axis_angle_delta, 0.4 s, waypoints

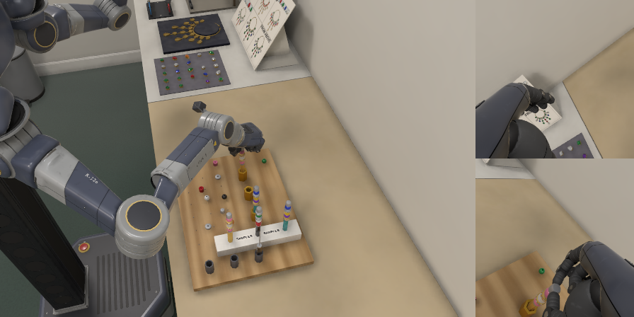R 572 -62 148, -4 15 -99, 88 47 3, 3, tips 17 34 106, 19 58 108, 6 45 63, -10 41 57, -22 41 52. L 505 338 417, 0 0 -100, -100 0 0, 96, tips 15 12 123, 21 -106 124, 4 -106 125, -13 -107 122, -28 -104 102. Base. Camera 390 -814 974, 15 65 -74, 97 -23 -1

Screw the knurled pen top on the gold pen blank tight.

right position: 0.0 0.1 0.0; rotation: 0.00 0.00 -1.00 37.4; gripper: 0.0; thumb: 0.1 0.5 -0.2; index: 0.1 -0.6 -0.3; middle: 0.0 0.0 0.1; ring: 0.0 0.0 0.0; little: 0.0 0.0 0.0
left position: 0.0 0.0 0.0; rotation: 0.36 -0.93 0.06 0.1
base: 0.0 0.0 0.0
